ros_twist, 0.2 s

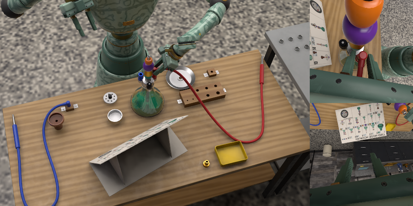R 466 -240 592, 61 21 -76, -33 94 -1, 43. L 469 36 253, -10 -60 -79, -99 16 0, 27. Base. Camera 1537 -361 1719, -51 19 -84, 31 95 3

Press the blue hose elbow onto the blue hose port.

right_twist: {linear: {x: -0.003, y: -0.005, z: -0.002}, angular: {x: 0.00, y: 0.00, z: 0.00}}
right_gripper: {position: 0.043}
left_twist: {linear: {x: 0.002, y: 0.004, z: 0.003}, angular: {x: 0.00, y: 0.00, z: 0.00}}
left_gripper: {position: 0.027}
cmd_vel: {linear: {x: 0.000, y: 0.000}, angular: {z: 0.00}}
